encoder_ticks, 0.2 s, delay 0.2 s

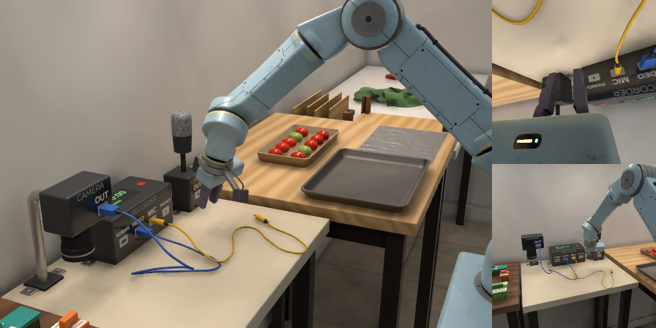R joints 0 42 9 93 -33 33 30, 677 39 53, 34 -7 -94, 22 98 0, 25. Torso joints 503. Base. Camera 103 1030 554, 41 -85 -34, -90 -43 -1
2050,2522,2146,3108,1668,2422,2388,25,503,0,0,2048

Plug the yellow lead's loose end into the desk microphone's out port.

2058,2461,2058,3271,1682,2310,2533,25,504,0,0,2048
